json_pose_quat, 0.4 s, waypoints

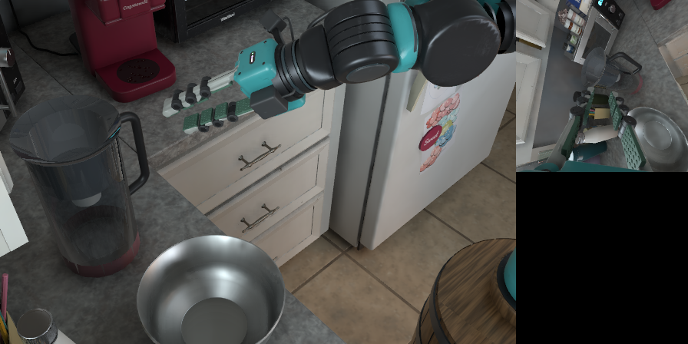R 612 482 1253, 68 50 -54, -27 -51 -81, 30. Camera 83 828 1763, 53 -47 -70, -67 -74 0
{"arm": {"position": [0.612, 0.482, 1.253], "rotation": [0.397, -0.827, 0.292, -0.270], "gripper": 0.030}}

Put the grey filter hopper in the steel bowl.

{"arm": {"position": [0.654, 0.509, 1.226], "rotation": [0.445, -0.770, 0.397, -0.228]}}
